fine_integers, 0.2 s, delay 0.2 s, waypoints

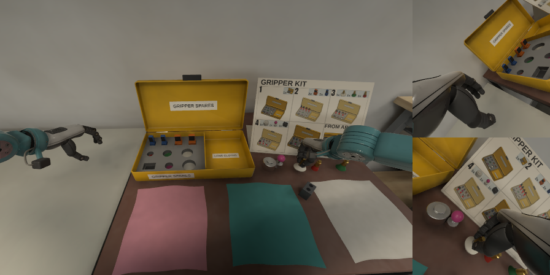R 449 -457 46, 1 0 -100, 94 -35 1, 6, tips 15 36 125, 21 56 126, 4 57 125. L 630 261 117, 23 -14 -96, -84 48 -27, 50, tips 15 -14 125, 21 -79 126, 4 -80 126. Base. Head -14 41. Camera 171 -21 496, 73 -19 -66, -25 -97 0
44863,-45667,4621,25739,17937,69,596,1500,3555,12461,2139,5599,12596,390,5703,12505,62953,26114,11718,-14970,25848,-3557,5020,1546,-1414,12453,2123,-7902,12552,405,-7966,12562,0,0,0,-2505,7204

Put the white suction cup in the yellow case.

45363,-44499,8094,25680,18013,18,0,1682,4476,12177,2068,4920,12367,405,5470,12410,62922,26101,11746,-14970,25845,-3561,5010,1519,-1408,12448,2127,-7866,12550,401,-7985,12559,-25,-51,0,-2524,7204
